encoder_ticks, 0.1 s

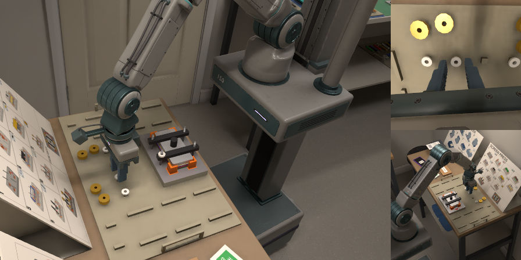R joints -8 49 7 92 -8 40 19, 611 121 36, 0 0 -100, -1 -100 0, 28. Torso joints 549. Base. Camera 878 689 746, -49 -57 -66, -83 54 14
1962,2601,2127,3089,1959,2507,2261,28,549,0,0,2048

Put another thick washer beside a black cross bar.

1960,2612,2125,3088,1958,2496,2262,28,549,0,0,2048
